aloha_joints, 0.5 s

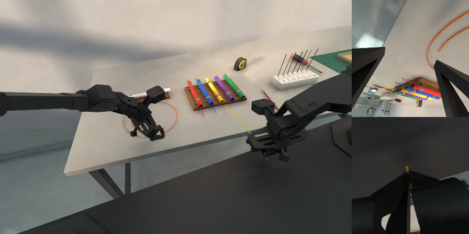R joints 82 10 115 -9 56 93, 135 -120 71, 12 -2 -99, 11 99 -1, 1. L joints 38 9 119 34 34 -64, 346 162 82, 9 -47 -88, 97 22 -2, 66. Camera -59 187 524, 70 -16 -70, -31 -95 -9
[0.672, 0.159, 2.082, 0.593, 0.591, -1.115, 1.00, 1.428, 0.177, 2.003, -0.149, 0.970, 1.618, 0.01]

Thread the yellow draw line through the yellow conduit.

[0.672, 0.159, 2.082, 0.593, 0.591, -1.115, 1.00, 1.349, 0.185, 1.989, -0.122, 0.967, 1.526, 0.00]
